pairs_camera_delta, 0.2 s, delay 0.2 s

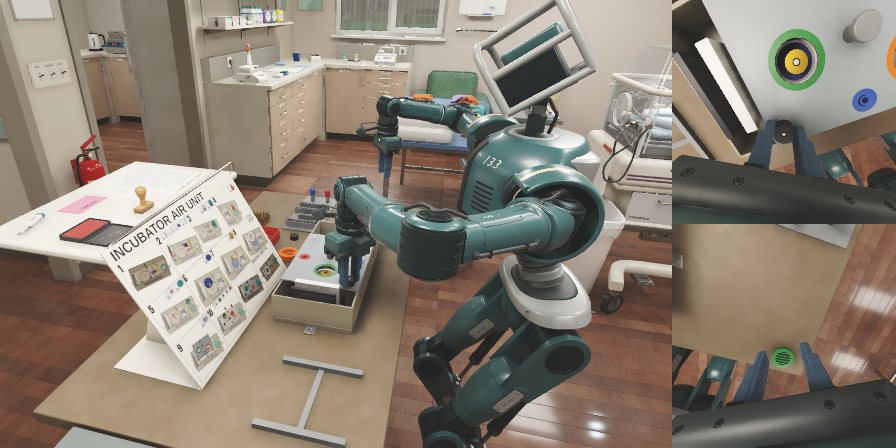R 158 -173 1403, -2 89 45, -26 -43 86, 39. L 30 120 956, -1 89 45, 76 -28 59, 24. Base. Camera 630, 2 -89 -45

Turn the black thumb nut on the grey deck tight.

L: position x=+1 y=+1 z=+0 grip=+15 | base forward=+0 left=+0 turn_left=+0.0
